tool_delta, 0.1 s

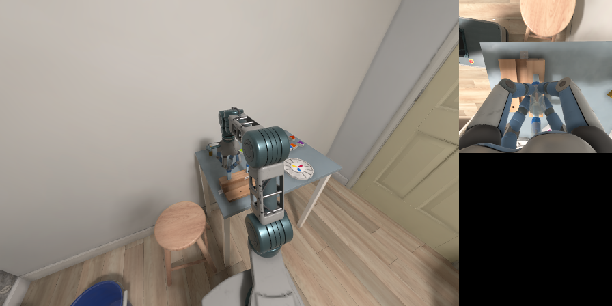R -5 530 594, 0 100 0, 36 0 93, 18, tips 0 -15 156, 18 0 156, 0 22 157, -19 0 156. Base. Camera 671, 0 60 80, 100 0 0

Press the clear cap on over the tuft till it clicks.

R500500502500500500485t500525484i461501471m500460471r539501472 B500500500
